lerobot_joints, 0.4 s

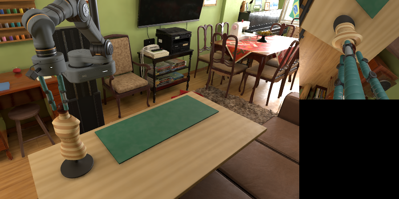R joints -34 81 36 68 -25 89 113, 492 -227 1137, 3 0 -100, 12 99 1, 37. Torso joints 866. Base. Camera 1221 -324 1526, -71 51 -49, 58 81 -1
{"j1.pos": -34.2, "j2.pos": 81.3, "j3.pos": 35.8, "j4.pos": 68.3, "j5.pos": -24.7, "j6.pos": 89.1, "j7.pos": 112.9, "grip.pos": 29, "t1.pos": 866.1, "forward.pos": 0.0, "left.pos": 0.0, "turn_left.pos": 0.0}

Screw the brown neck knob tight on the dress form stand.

{"j1.pos": -29.5, "j2.pos": 76.5, "j3.pos": 32.9, "j4.pos": 73.4, "j5.pos": -23.5, "j6.pos": 86.4, "j7.pos": 64.8, "grip.pos": 29, "t1.pos": 866.1, "forward.pos": 0.0, "left.pos": 0.0, "turn_left.pos": 0.0}
